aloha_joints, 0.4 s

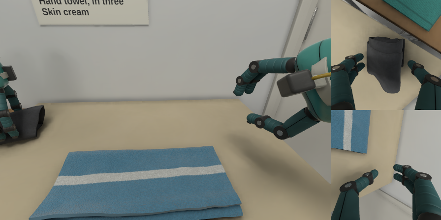R joints 62 75 -74 143 14 -62 84, 440 -164 934, 75 27 -60, 57 20 80, 34, tips 0 -26 146, 12 25 146, -12 25 146. L joints 77 59 -75 66 -89 76 48, 560 360 839, -1 1 -100, 90 43 0, 99, tips 0 59 146, 12 -57 147, -12 -57 147. Torso joints 476. Base. Head -3 29. Camera 199 -5 1056, 88 -4 -48, -5 -100 0
[1.336, 1.036, -1.311, 1.148, -1.560, 1.325, 0.834, 0.78, 0.000, 0.059, 0.146, 0.012, -0.057, 0.147, -0.012, -0.057, 0.147, 1.088, 1.311, -1.285, 2.490, 0.244, -1.091, 1.460, 0.27, 0.000, -0.026, 0.146, 0.012, 0.025, 0.146, -0.012, 0.025, 0.146, 0.476, 0.000, 0.000, 0.000, -0.051, 0.499]

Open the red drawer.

[1.313, 1.014, -1.317, 1.124, -1.571, 1.297, 0.826, 0.79, 0.000, 0.059, 0.145, 0.012, -0.058, 0.147, -0.012, -0.058, 0.147, 1.088, 1.311, -1.285, 2.489, 0.244, -1.090, 1.460, 0.27, 0.000, -0.026, 0.145, 0.012, 0.024, 0.146, -0.012, 0.025, 0.146, 0.476, 0.000, 0.000, 0.000, -0.050, 0.498]
